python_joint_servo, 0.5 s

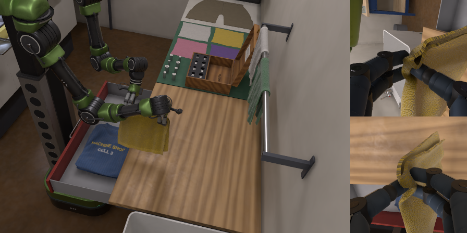R joints 4 23 98 58 -111 114, 579 -144 1088, 0 21 -98, -1 -98 -21, 0, tips 0 -7 142, 12 9 144, -12 6 146. L joints -32 3 119 20 -109 -50, 397 -139 1087, 0 -88 -47, 1 47 -88, 0, tips 0 9 142, 12 -8 145, -12 -7 145. Torso joints 735. Base. Camera 755 -1121 2128, -9 70 -71, 97 21 9
right.servo_j([0.074, 0.408, 1.709, 1.006, -1.942, 1.986])
right.gripper.move(0.000)
right.move_thumb(0.000, -0.007, 0.142)
right.move_index(0.012, 0.009, 0.144)
right.move_middle(-0.012, 0.006, 0.146)
left.servo_j([-0.555, 0.058, 2.076, 0.341, -1.903, -0.873])
left.gripper.move(0.000)
left.move_thumb(0.000, 0.009, 0.142)
left.move_index(0.012, -0.008, 0.145)
left.move_middle(-0.012, -0.007, 0.145)
torso.move(0.735)
base.move(0.000, 0.000, 0.000)

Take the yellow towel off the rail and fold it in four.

right.servo_j([0.076, 0.409, 1.706, 1.007, -1.943, 1.984])
right.move_thumb(0.000, 0.009, 0.133)
right.move_index(0.012, -0.001, 0.140)
right.move_middle(-0.012, -0.012, 0.137)
left.servo_j([-0.557, 0.060, 2.072, 0.340, -1.903, -0.871])
left.move_thumb(0.000, -0.006, 0.133)
left.move_index(0.012, 0.008, 0.137)
left.move_middle(-0.012, 0.007, 0.138)
base.move(-0.006, 0.140, 0.000)
